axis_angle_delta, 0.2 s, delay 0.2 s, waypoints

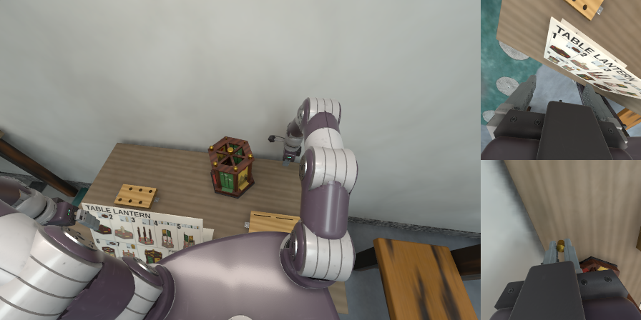R 497 -337 111, 2 -1 -100, -91 41 -2, 16. L 280 420 311, -1 -1 -100, 0 -100 1, 94. Base. Camera 13 -14 920, 55 -12 -83, -21 -98 0

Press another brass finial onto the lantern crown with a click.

right position: 2.9 7.9 8.6; rotation: 0.73 0.55 0.40 0.7; gripper: 0.0
left position: 0.0 0.0 0.0; rotation: 0.38 -0.92 0.02 0.6
base: 0.0 -0.1 0.0
